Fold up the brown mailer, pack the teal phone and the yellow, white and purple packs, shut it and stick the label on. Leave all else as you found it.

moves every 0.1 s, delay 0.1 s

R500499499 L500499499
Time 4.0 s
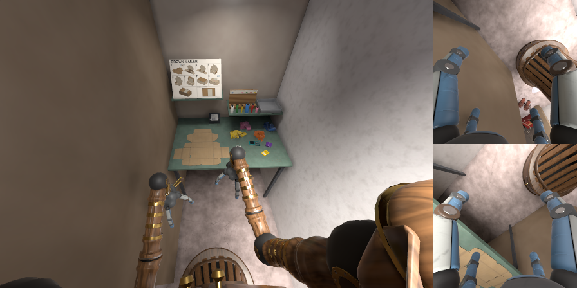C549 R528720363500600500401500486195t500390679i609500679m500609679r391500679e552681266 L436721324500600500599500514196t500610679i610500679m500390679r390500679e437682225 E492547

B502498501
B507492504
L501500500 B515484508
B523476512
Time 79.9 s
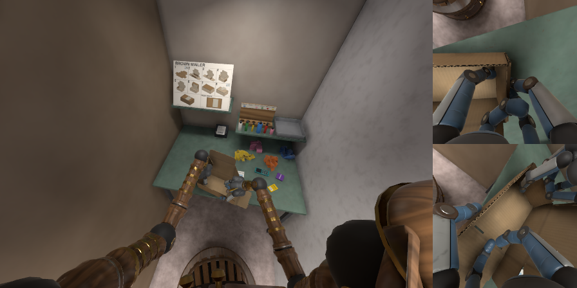C549 R517735359443575533538490592136t500421678i487500656m500577678r455499677e574680234 L476737380496599510405500468000t500517681i541502684m500527609r483502680e445673274 E492547

L499495499497500495500i497503500m500499506
L500496499497500496500i496504500r503500499
Li495504500m501501500r504500499
Li495504500m501502498
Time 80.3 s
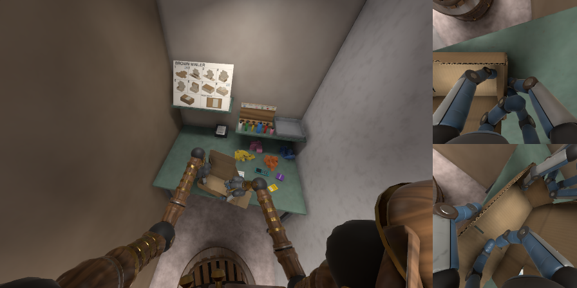C549 R517735359442575533538490592136t500421678i487500656m500577678r455499677e575680233 L476735379503600507406505468000t500517681i540504684m500525616r484502680e444673275 E492547

L500501499501500502500m501502496r503499499
L500504499502500505500i496503500m500502495
L500505499503500505500
L500505499502501505500
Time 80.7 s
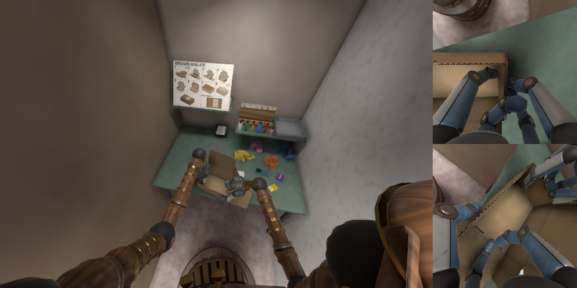C549 R517735359442575533538490592136t500421678i487500656m500577678r455499677e575680233 L476736380499600509405502468000t500516680i538506685m501527612r485502680e445673275 E492547

L500505499
Lm499498503
Lm499495507
Lm498495508
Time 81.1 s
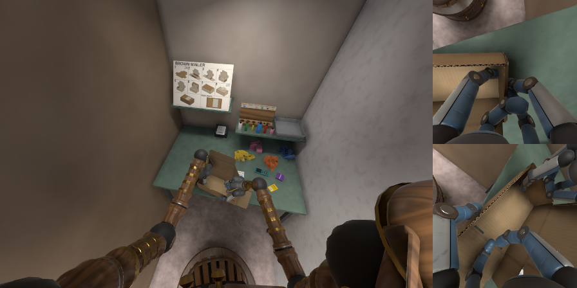C549 R516735359442575533538490592136t500421678i487500656m500577678r455499677e574680234 L476737380496599510405499468000t500516680i537506685m500528610r486502679e445673275 E492547

Lm498495509
Lt500497499m499495512r503500499
L501505499t500495499m500495513r504500499
L502508498500500501500
L503510497501500502500
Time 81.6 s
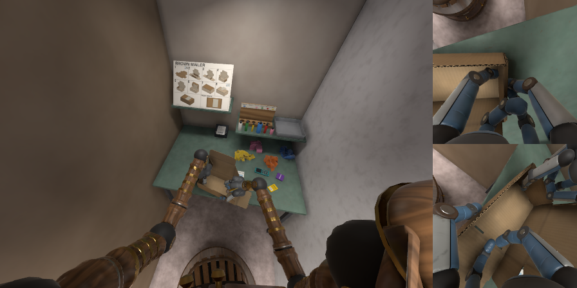C549 R517735359442575533538490592136t500421678i487500656m500577678r455499677e575680234 L476737380496599510405499468000t500515680i537506685m499526611r486502679e445673275 E492547

L503513497501500503500i497503500m501500504
L503513497501500503500i496503500m502500506
Li496504500m503499508
L500506496498500498500i495504499m503497511
